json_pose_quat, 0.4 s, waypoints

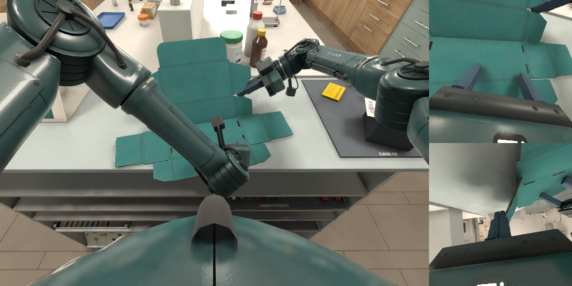R 622 -81 978, -7 84 -54, -99 -13 -7, 0. L 461 -24 918, 82 0 -57, -1 -100 -3, 80. Base. Head 0 50. Camera 104 -2 1347, 65 0 -76, 0 -100 0
{"right": {"position": [0.622, -0.081, 0.978], "rotation": [0.340, -0.668, 0.567, 0.342], "gripper": 0.000}, "left": {"position": [0.461, -0.024, 0.918], "rotation": [0.008, -0.886, 0.011, -0.464], "gripper": 0.080}, "base": [0.000, 0.000, 0.000], "head": [0.000, 0.871]}

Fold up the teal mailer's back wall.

{"right": {"position": [0.567, -0.071, 0.986], "rotation": [0.243, -0.774, 0.447, 0.377], "gripper": 0.005}, "left": {"position": [0.460, -0.021, 0.900], "rotation": [-0.005, -0.898, 0.006, -0.439]}, "base": [0.000, 0.000, 0.001]}
